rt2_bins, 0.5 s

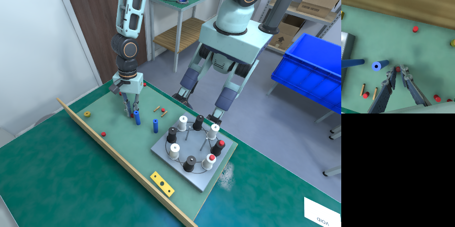R 530 -130 40, 17 10 -98, 51 -86 0, 15. Base. Camera 760 233 589, -49 -34 -80, -63 77 6

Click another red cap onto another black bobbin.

0 128 131 201 128 128 128 255 128 128 128
